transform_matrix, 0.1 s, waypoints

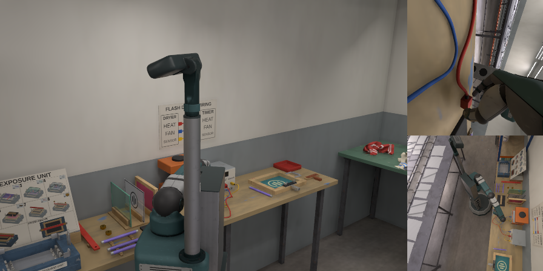R 23 -467 28, 65 49 -59, -67 73 -13, 20, tips 15 22 124, 16 72 125, 6 44 74. Base. Camera -243 1248 936, 13 -96 -26, -99 -14 1
matrix: -0.370 -0.667 0.647 0.023 -0.473 0.734 0.487 -0.467 -0.800 -0.126 -0.587 0.028; gripper: 0.020; thumb: 0.015 0.022 0.124; index: 0.016 0.072 0.125; middle: 0.006 0.044 0.074
base: 0.000 0.000 0.000

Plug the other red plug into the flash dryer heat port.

matrix: -0.367 -0.672 0.643 0.028 -0.474 0.730 0.493 -0.462 -0.800 -0.124 -0.586 0.017; gripper: 0.014; thumb: 0.015 0.026 0.124; index: 0.016 0.068 0.125; middle: 0.006 0.043 0.074
base: 0.000 0.000 0.001
